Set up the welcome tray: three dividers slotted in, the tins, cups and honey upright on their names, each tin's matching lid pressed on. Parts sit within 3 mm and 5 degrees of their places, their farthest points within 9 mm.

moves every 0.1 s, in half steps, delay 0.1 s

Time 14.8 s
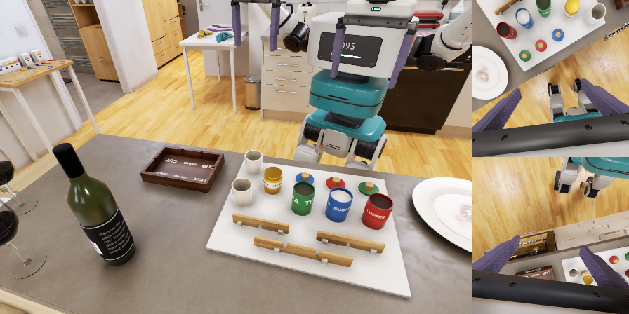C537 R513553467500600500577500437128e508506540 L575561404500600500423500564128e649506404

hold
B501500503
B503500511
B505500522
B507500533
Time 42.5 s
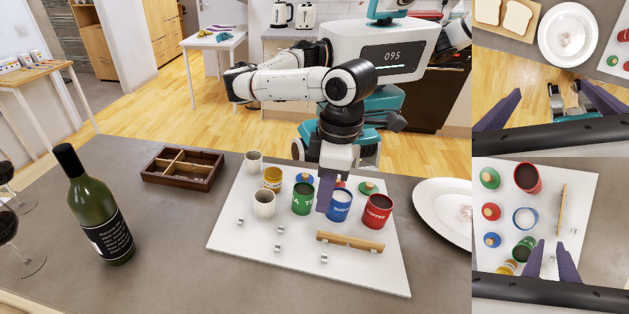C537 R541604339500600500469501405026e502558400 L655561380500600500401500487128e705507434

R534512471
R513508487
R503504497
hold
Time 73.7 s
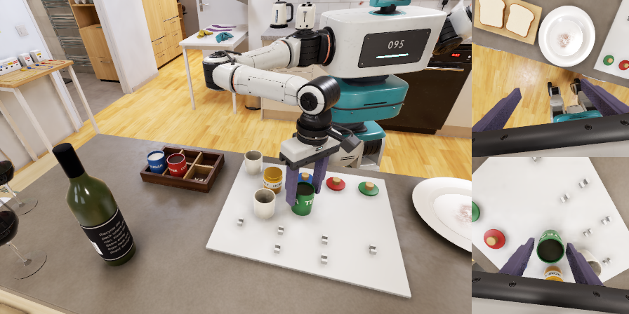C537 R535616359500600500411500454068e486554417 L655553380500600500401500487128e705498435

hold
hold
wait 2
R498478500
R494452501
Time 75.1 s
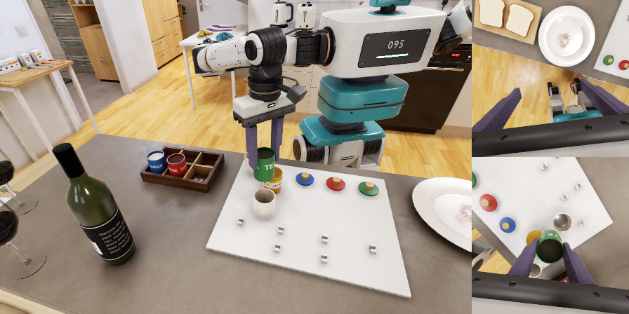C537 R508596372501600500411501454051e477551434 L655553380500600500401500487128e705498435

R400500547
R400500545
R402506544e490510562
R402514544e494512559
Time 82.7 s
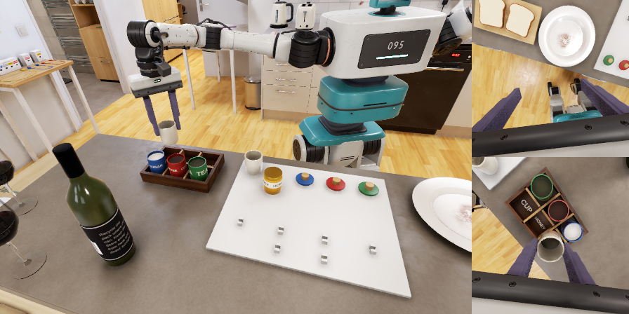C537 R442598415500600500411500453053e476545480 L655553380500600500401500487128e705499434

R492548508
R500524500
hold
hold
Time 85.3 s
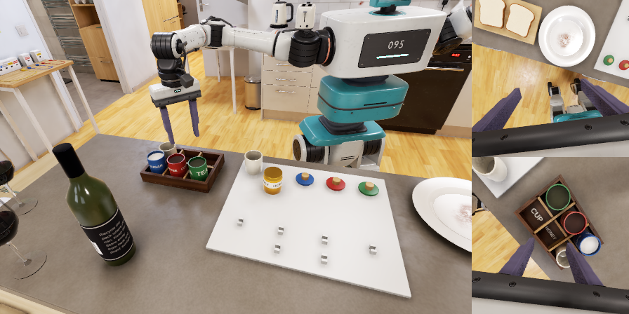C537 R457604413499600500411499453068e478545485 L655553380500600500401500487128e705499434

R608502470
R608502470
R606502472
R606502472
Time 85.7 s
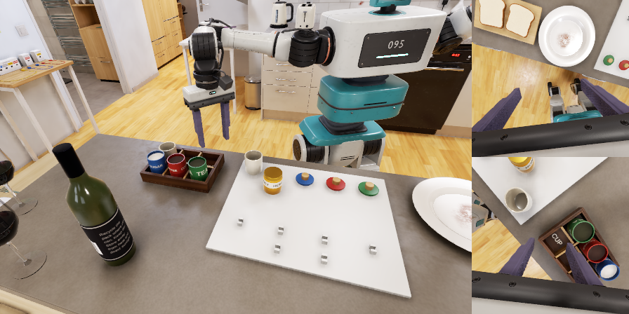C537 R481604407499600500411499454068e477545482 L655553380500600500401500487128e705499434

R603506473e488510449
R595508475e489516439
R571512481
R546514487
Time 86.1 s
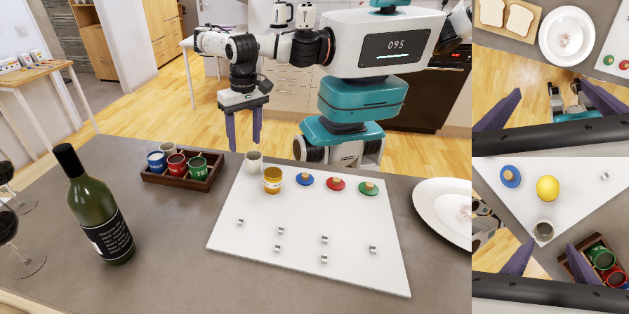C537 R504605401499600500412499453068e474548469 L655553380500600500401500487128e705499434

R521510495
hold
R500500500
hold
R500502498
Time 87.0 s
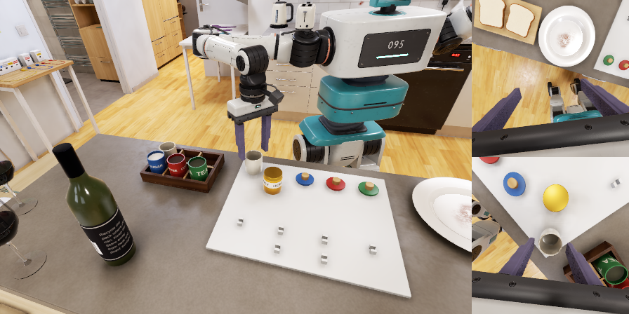C537 R507612400500600500411500453068e473548467 L655553380500600500401500487128e705499434

R500528502
R500520500500500500473
R500512500
R500506500
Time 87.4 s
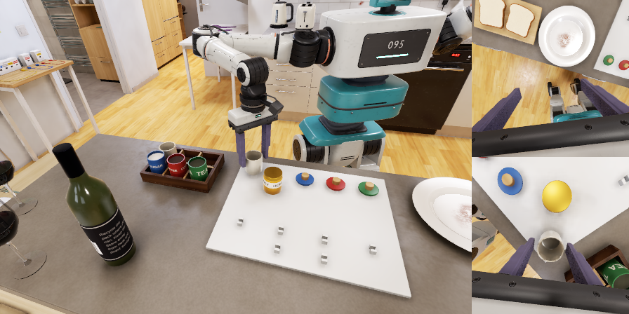C537 R507618400500600500411500453068e473547467 L655553380500600500401500487128e705499434

hold
hold
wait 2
R496478501
R486454503
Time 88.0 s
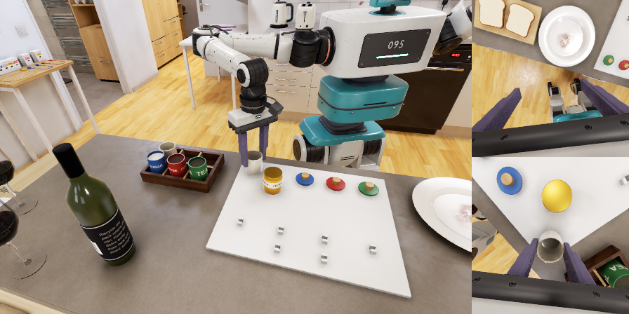C537 R507618400500600500411500453053e473547467 L655553380500600500401500487128e705499434

R461440509
R433440514e505498538
R410458520e507500548
R397482523
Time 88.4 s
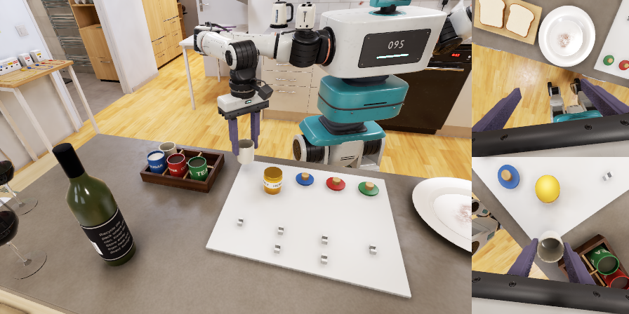C537 R496605402501600499412500453053e475547475 L655553380500600500401500487128e705499434

R397500523
R404512521
R430522515
R457526510
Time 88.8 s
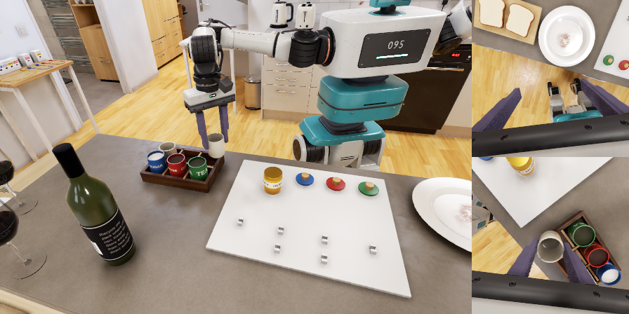C537 R476605406501600500412501453053e476545481 L655553380500600500401500487128e705499434

R483516504
hold
R500500500
hold
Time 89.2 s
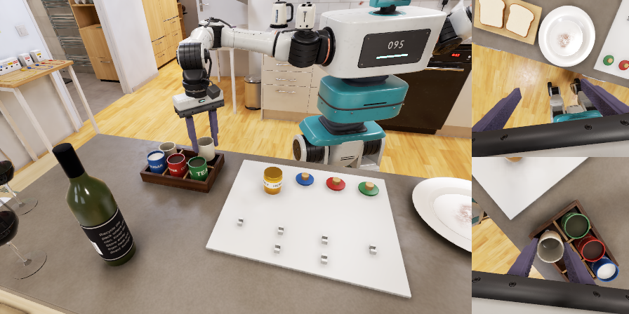C537 R471609408500600500412500453053e477545483 L655553380500600500401500487128e705499434

R500502500
R500516500
R500530500e500506498
R500536500e500506498
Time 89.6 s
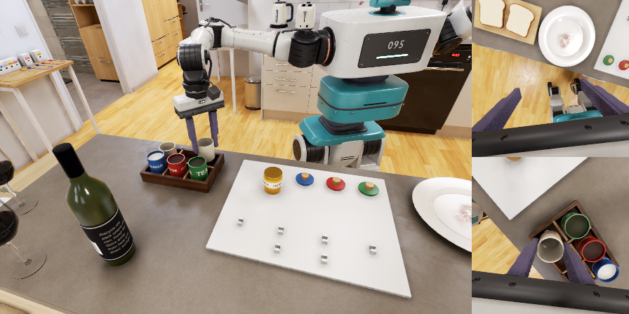C537 R471610408500600500411500453053e477544483 L655553380500600500401500487128e705499434

R502534500e500504498
R502526500e500500498
R500518500500500500515e500500498
Re500500498
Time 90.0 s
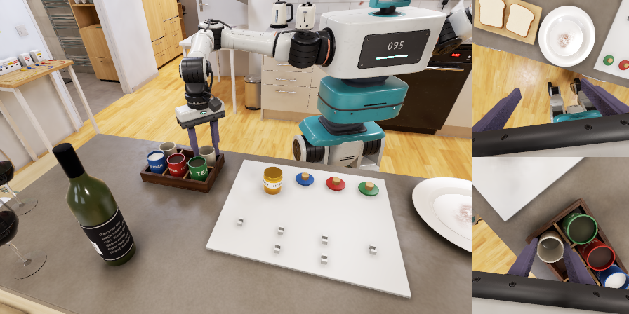C537 R471618408500600500411500454053e477545483 L655553380500600500401500487128e705499434

hold
R500500500
hold
hold
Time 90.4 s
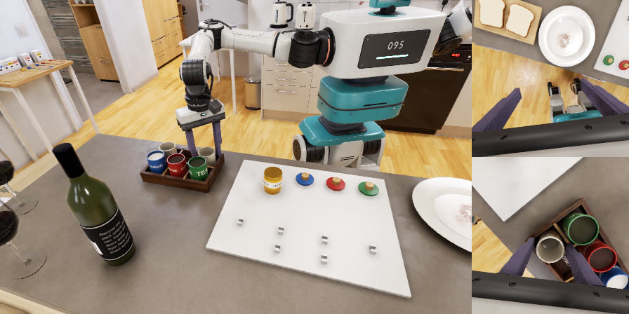C537 R471619408500600500411500454068e477545483 L655553380500600500401500487128e705499434

hold
hold
R500478500
R504456499
R520438489
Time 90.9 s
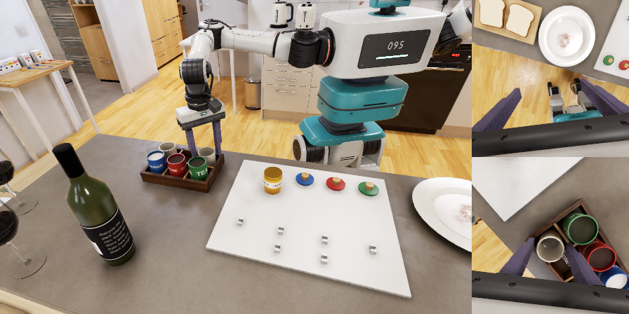C537 R471615408500600500411500453068e477545483 L655553380500600500401500487128e705499434

R539432476e491506473
R562452460e487512454
R580478450e485512440
R592494445e486514427
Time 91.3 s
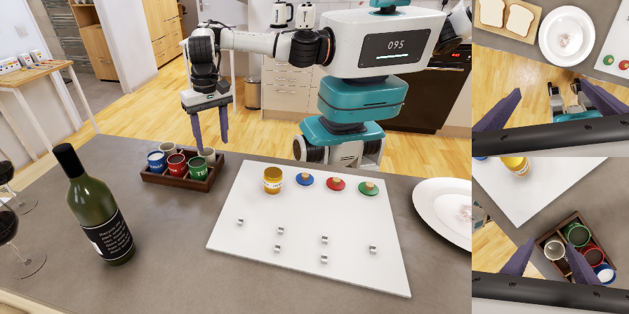C537 R479604403500600500411500454068e475546477 L655553380500600500401500487128e705499434

R592498445
R590500445
R590504447
R588506448
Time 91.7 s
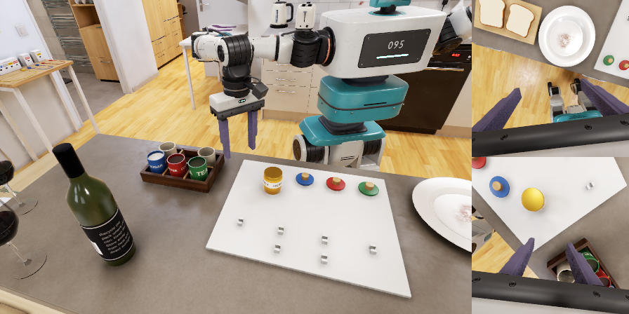C537 R501603389500600500411500454068e473551454 L655553380500600500401500487128e705499434

R580508450
R561512463
R538514476
R518510489
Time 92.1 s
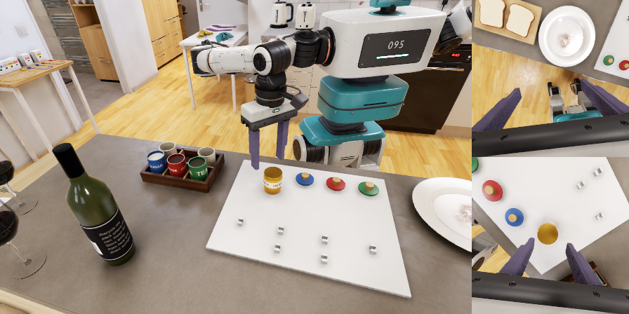C537 R516605380500600501411500454068e475554441 L655553380500600500401500487128e705499434

hold
hold
hold
hold
R500518500
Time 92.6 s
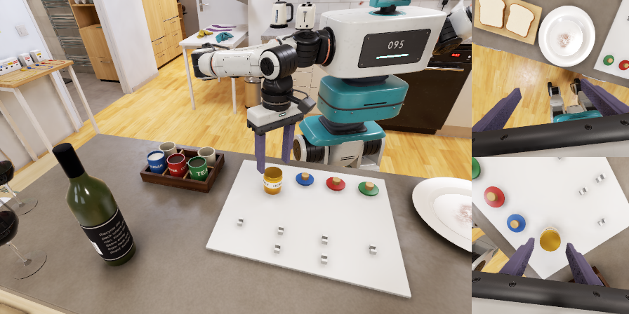C537 R518606379500600500411500454068e476555439 L655553380500600500401500487128e705499434

R502538500
R502544500
R500540500
R500530500
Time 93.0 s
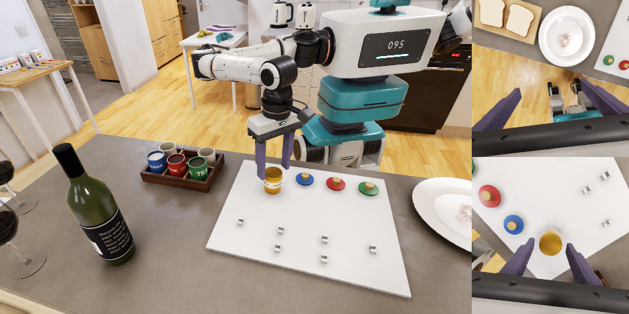C537 R519613379500600500411500454068e476556440 L655553380500600500401500487128e705499434

R500522500500500500471
R500512500
R500506500
hold
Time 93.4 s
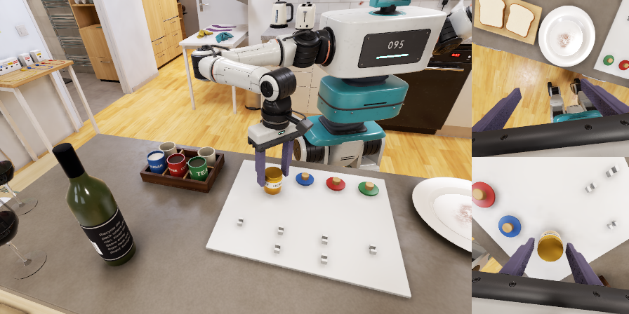C537 R518618379500600500411500454059e475556440 L655553380500600500401500487128e705499434

hold
hold
hold
R498480500
R495456503
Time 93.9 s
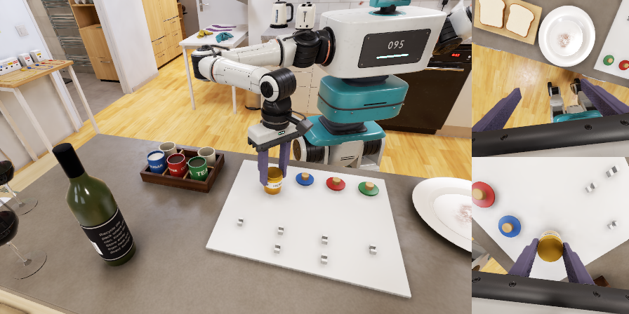C537 R518617379500600500411500454051e475556440 L655553380500600500401500487128e705499434

R478430511
R460416522
R440426533
R424446541
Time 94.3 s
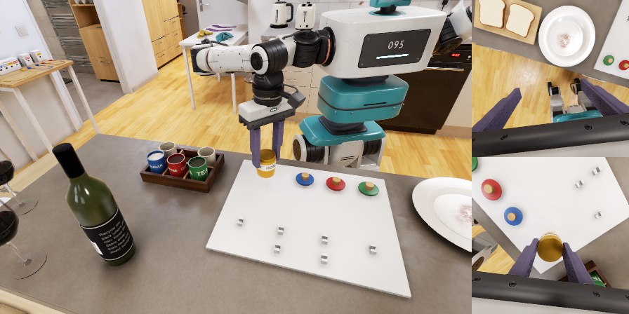C537 R510601383500600500411500453051e474552447 L655553380500600500401500487128e705499434

R412466546
R409482549e495486581
R405492550e501488580
R405498550e505488573
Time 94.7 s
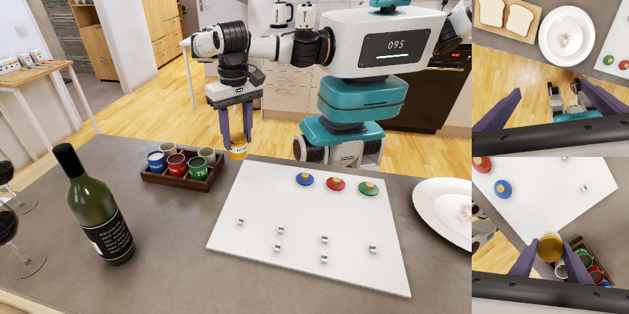C537 R493596393501600500411501453051e473549460 L655553380500600500401500487128e705499434

R405500550e508488568
R405500550e513476561
R405504550
R409512549
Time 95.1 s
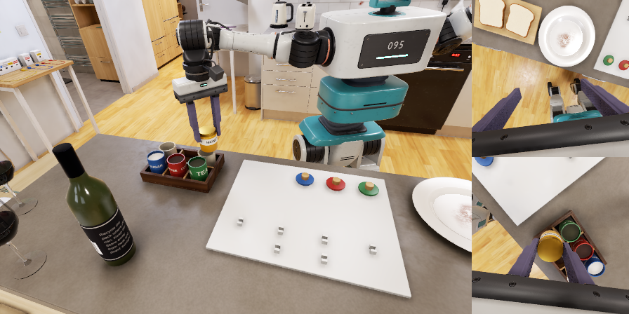C537 R471596404501600500411501454051e475546476 L655553380500600500401500487128e705499434

R420532542
R434550534
R462552522
R483542508
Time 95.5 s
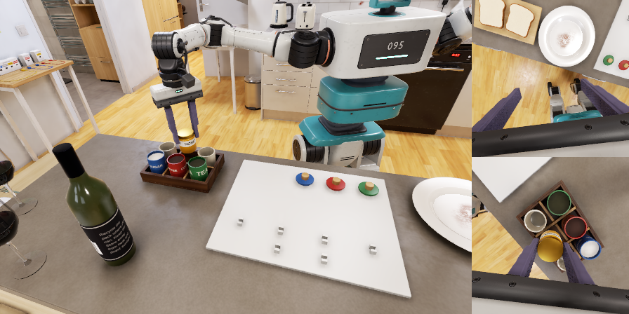C537 R455605413501600500411501454051e477544483 L655553380500600500401500487128e705499434

R498522500
hold
hold
R500498500
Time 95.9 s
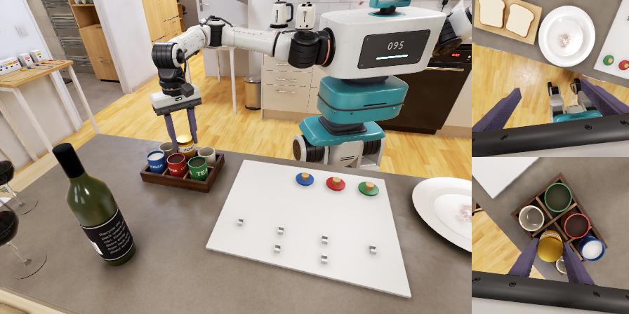C537 R454609413500600500411500454051e478544484 L655553380500600500401500487128e705499434

R500502500
R500514500
R500528500e499510502
R500534500
R501532498
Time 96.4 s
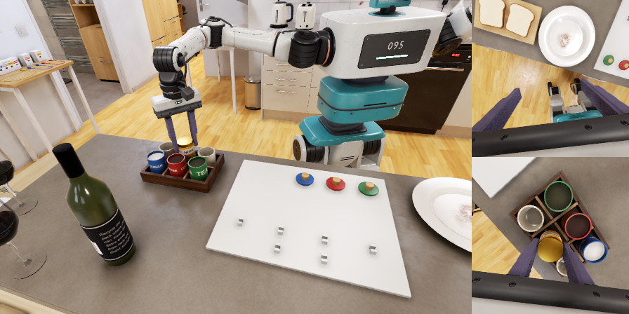C537 R454612413500600500411500454051e477545485 L655553380500600500401500487128e705499434

R502524500
R500516500498500500517
hold
hold
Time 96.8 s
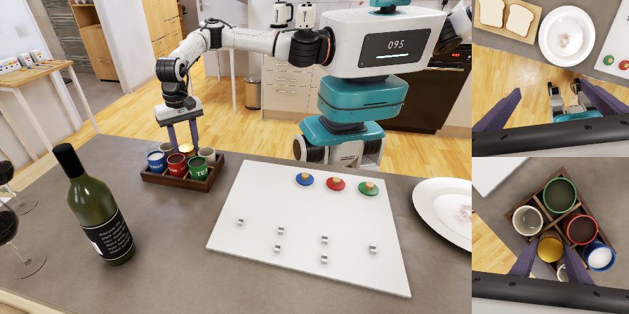C537 R454618413500600500411500454051e477545485 L655553380500600500401500487128e705499434

hold
hold
hold
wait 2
R500476500
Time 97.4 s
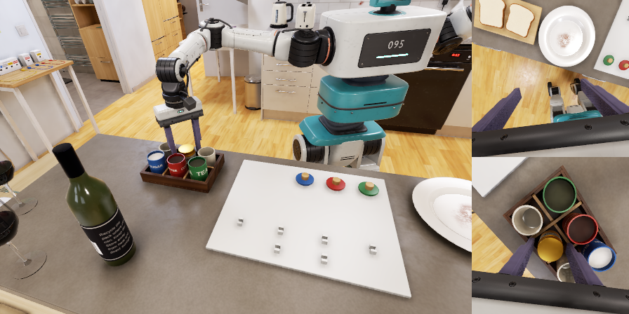C537 R454618413500600499411500454068e477545485 L655553380500600500401500487128e705499434

R506452499500500500472
R529440493
R556440484e499500494
R581462476e495506489
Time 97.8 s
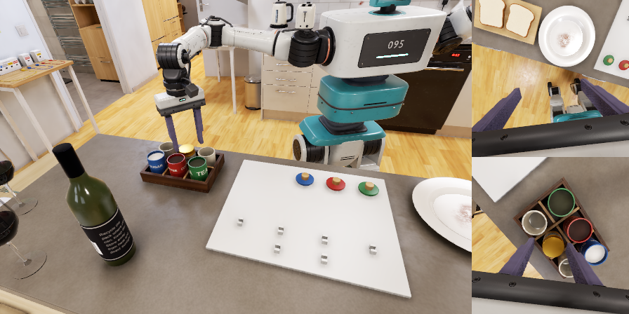C537 R461606411500600499411499454053e478544485 L655553380500600500401500487128e705499434

R598488470
R603500467
R605502468
R607500468
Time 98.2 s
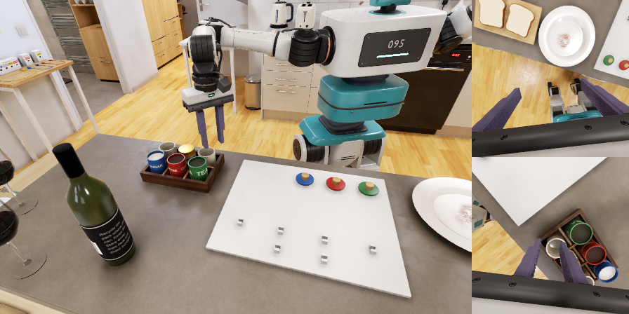C537 R480605405499600499411499454040e476544481 L655553380500600500401500487128e705498434

R605500468e488514441
R605500468e487524431
R605500468
R605500466
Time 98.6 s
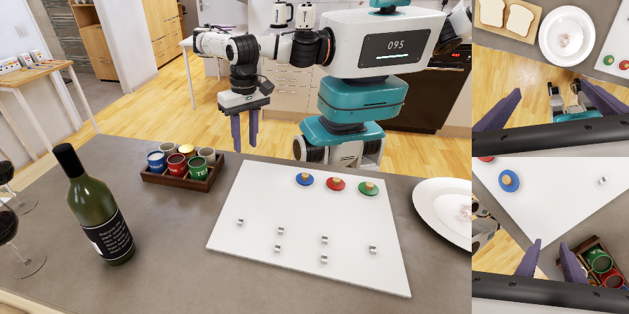C537 R503604398499600500411499453040e474547469 L655553380500600500401500487128e705499434

R605504468
R604508469
R604512469
R598526470
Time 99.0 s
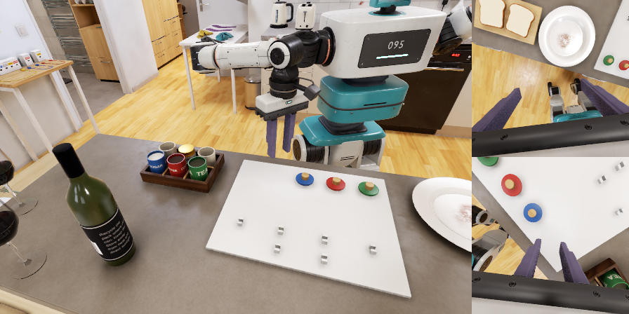C537 R527606391499600500411499453040e474553446 L655553380500600500401500487128e705499434

R586538473
R555542482
R525538492
R508524498
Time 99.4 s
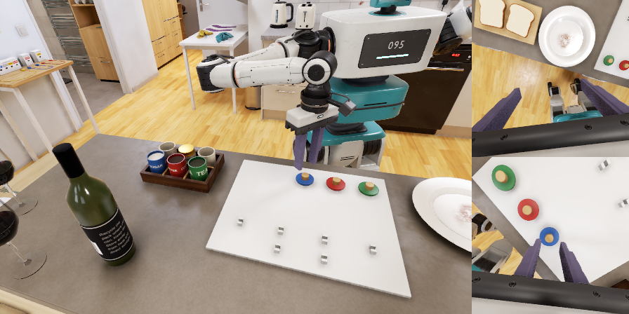C537 R543615386500600500411500454040e481561426 L655553380500600500401500487128e705499434

hold
R500500500500500500500
hold
hold
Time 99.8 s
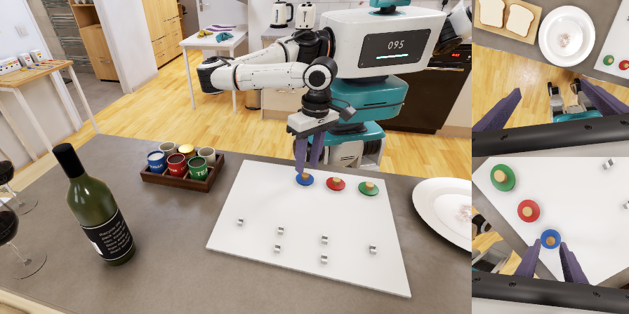C537 R543616386500600500411500454040e481561426 L655553380500600500401500487128e705499434

R500514498
R500528498
R500530498
R500528500
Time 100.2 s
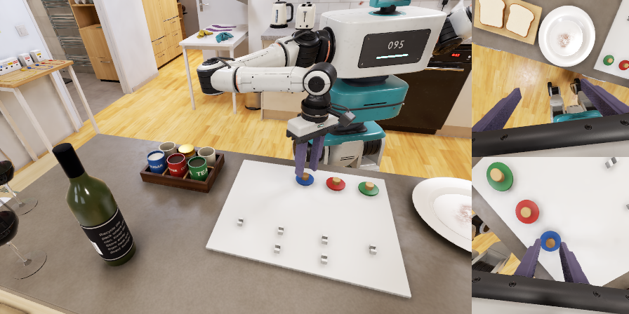C537 R543620386500600500411500454040e481562427 L655553380500600500401500487128e705499434

R500522500
R500516500500500500470
R500510500
hold
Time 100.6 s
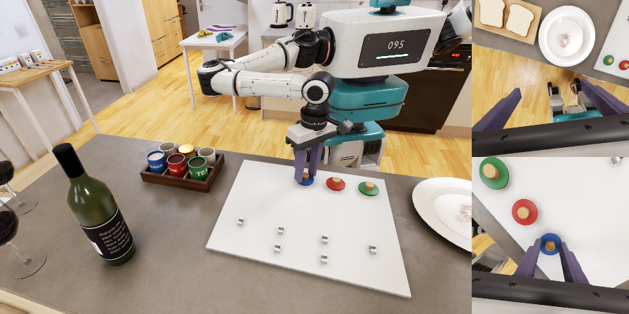C537 R543624386500600500411500454040e481563427 L655553380500600500401500487128e705499434

hold
R500500500
hold
hold
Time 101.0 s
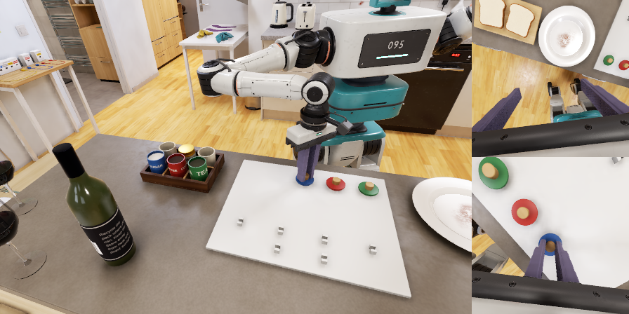C537 R543624386500600500411500454020e481563427 L655553380500600500401500487128e705499434

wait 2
R498480500
R494456501
R482430502
R465416507
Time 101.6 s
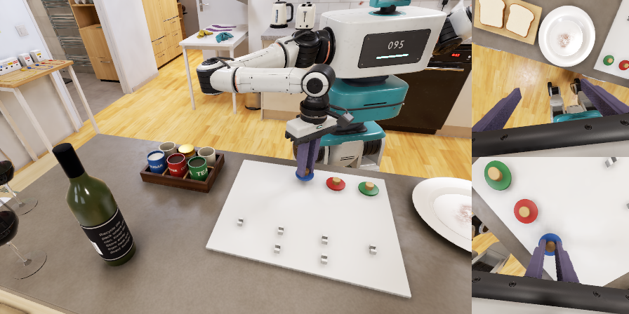C537 R542618386500600500411500454020e480562427 L655553380500600500401500487128e705499434

R442422508
R423438513
R409458514
R400476514
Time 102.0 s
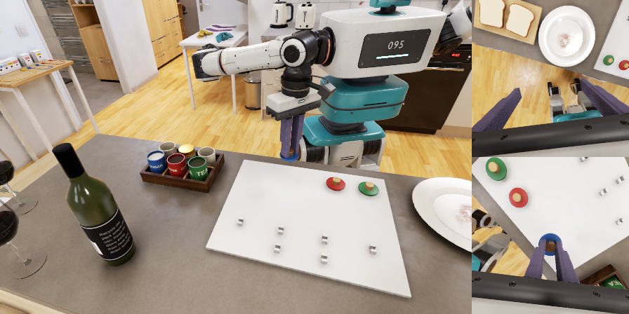C537 R528602388500600500411500454020e476556437 L655553380500600500401500487128e705499434

R397488515
R395496515e490480579
R395500515e496488569
R397500515
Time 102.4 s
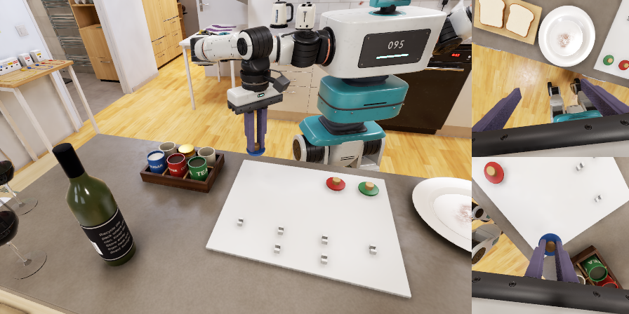C537 R505599391501600500411501454020e473550455 L655553380500600500401500487128e705499434

R397500515
R395500515
R395500515
R397500515
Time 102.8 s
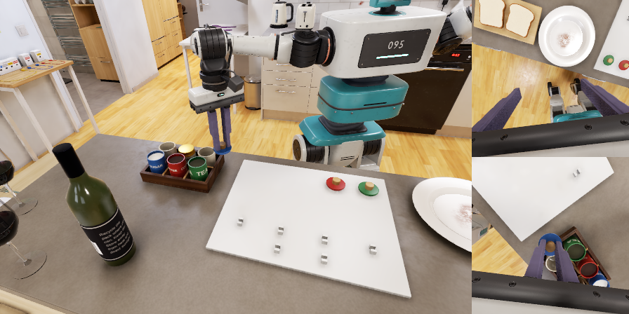C537 R479599395501600500411501454020e474547469 L655553380500600500401500487128e705499434

R396500513
R395500515e500500502
R395502515e499504496
R397504515e497506486
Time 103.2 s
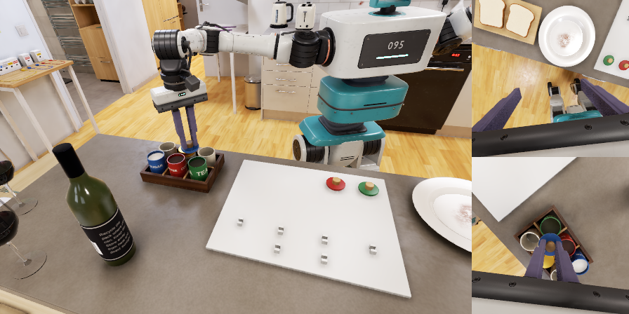C537 R455600399501600500411501454020e474547470 L655553380500600500401500487128e705499434

R400506512
R408508512
R430512509
R456512505
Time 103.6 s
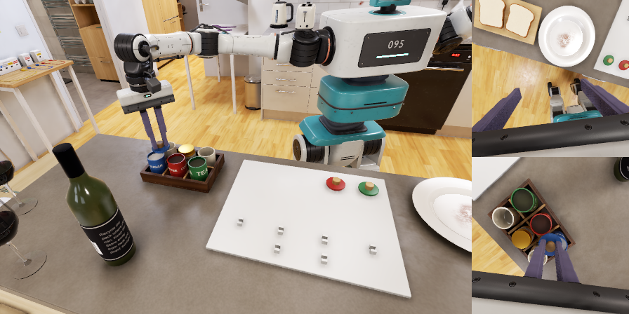C537 R437601402501600500411501454020e473547467 L655553380500600500401500487128e705499434

R480508501
hold
hold
hold
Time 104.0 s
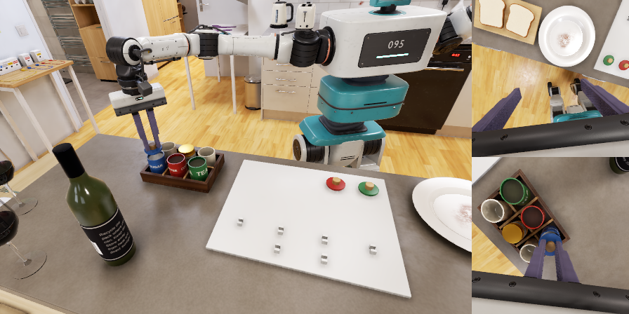C537 R433603402500600500411500454020e473547465 L655553380500600500401500487128e705499434

R501510498
R501520498
R502520500
R502516500
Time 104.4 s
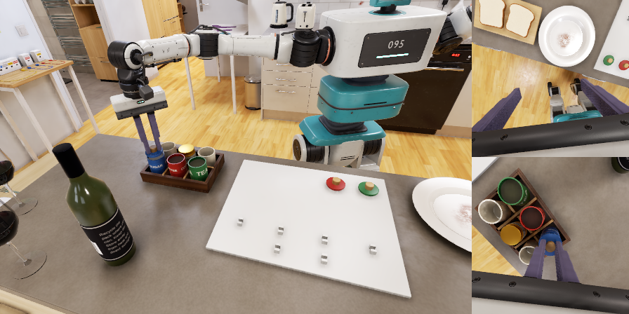C537 R433606402500600500411500454020e473547465 L655553380500600500401500487128e705499434

R500512500
R500512498
R500514500
R500514500
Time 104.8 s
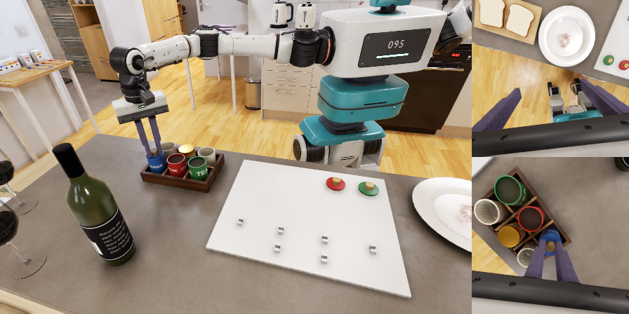C537 R433608402500600500411500454020e473547465 L655553380500600500401500487128e705499434

R500522500
R500528498
R500532498
R500532498
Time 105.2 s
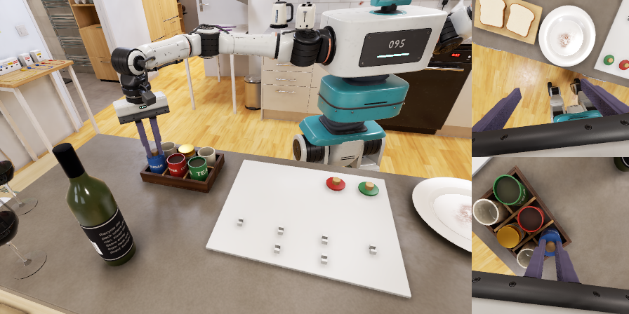C537 R433609402499600499411499454020e473547466 L655553381500600500401500487128e705498434

hold
R500532498
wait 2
R500520498
R500508498
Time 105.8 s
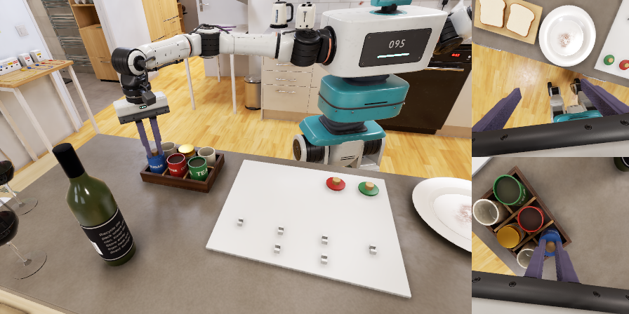C537 R433609402499600499411499454020e473547466 L656553381500600500401500487128e705499434

R500500498
R502494500
R502492500
hold
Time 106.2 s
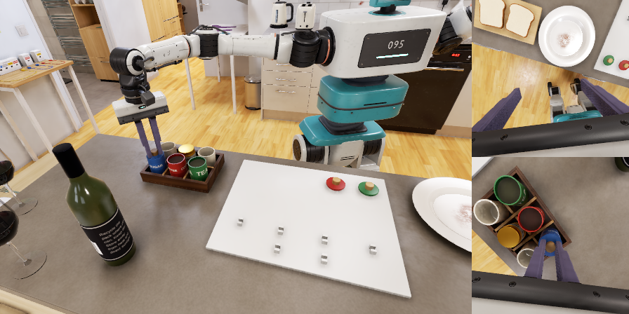C537 R433608402500600500411500454020e473547465 L655553380500600500401500487128e705499434

hold
hold
R498502500
R498504500
R500506500
